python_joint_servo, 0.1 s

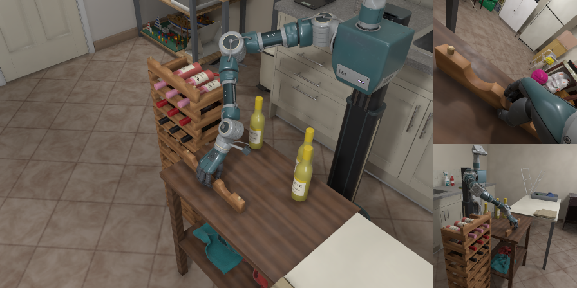R joints 77 42 -116 88 34 -40 83, 599 -172 21, -1 0 -100, 100 2 -1, 17, tips 17 34 124, 23 66 125, 4 65 124, -12 72 122, -28 73 109. Torso joints 730. Base. Camera 1253 636 1146, -48 -57 -67, -76 65 -1
arm.servo_j([1.346, 0.732, -2.027, 1.540, 0.585, -0.702, 1.444])
arm.gripper.move(0.017)
arm.move_thumb(0.017, 0.034, 0.124)
arm.move_index(0.023, 0.066, 0.125)
arm.move_middle(0.004, 0.065, 0.124)
arm.move_ring(-0.012, 0.072, 0.122)
arm.move_little(-0.028, 0.073, 0.109)
torso.move(0.730)
base.move(0.000, 0.000, 0.000)

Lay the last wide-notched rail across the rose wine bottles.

arm.servo_j([1.408, 0.779, -2.019, 1.618, 0.637, -0.743, 1.399])
arm.gripper.move(0.002)
arm.move_thumb(0.018, 0.054, 0.117)
arm.move_index(0.022, 0.056, 0.122)
arm.move_middle(0.004, 0.056, 0.121)
arm.move_little(-0.028, 0.074, 0.109)
